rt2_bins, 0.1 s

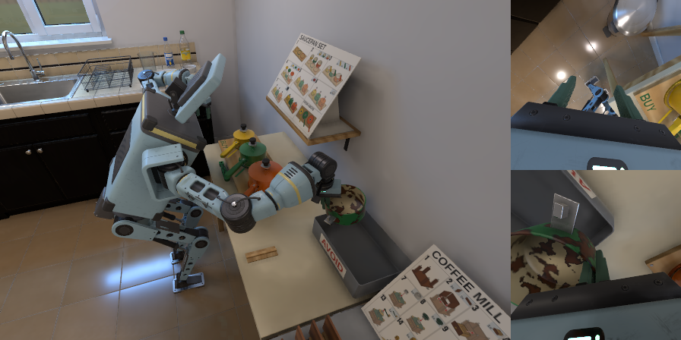R 608 -500 890, 23 -1 -97, -81 55 -20, 3. L 300 424 885, -1 1 -100, 66 -75 -1, 70. Base. Camera 145 -1073 1602, 24 75 -62, 95 -32 -1

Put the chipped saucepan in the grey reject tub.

0 131 117 129 127 140 130 255 128 128 128 128 128 128 92 128 128 128
